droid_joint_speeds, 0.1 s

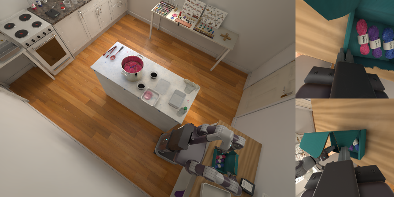R joints 2 19 57 68 60 47 -56, 491 -63 187, 13 63 -77, 18 -78 -60, 0. L joints -6 23 55 91 87 -2 -77, 415 158 68, 20 2 -98, 7 -100 0, 9. Torso joints 778. Base. Camera -472 -309 1635, -11 39 -91, 89 44 8

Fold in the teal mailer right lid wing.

[0.11, -0.11, -0.04, 0.13, -0.29, -0.12, 0.09, 1.00, 0.00, 0.01, -0.01, 0.00, 0.00, 0.00, 0.00, 1.00, 0.000, 0.000, 0.000, 0.00]
